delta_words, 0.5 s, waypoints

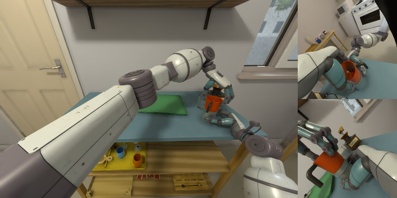R 382 386 503, -70 20 69, 70 -1 71, 66, tips 22 13 153, 34 96 155, 9 101 155. L 375 279 508, 0 100 -1, -73 1 68, 72, tips 22 -11 153, 34 -104 154, 9 -104 155. Camera 1305, 0 47 88, 100 0 0

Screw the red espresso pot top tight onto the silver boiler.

R left 1 tipaway 0 close 15t500530496i499486498m499483496 L near 1 tipaway 0 open 13t500507500i500493500m500493500
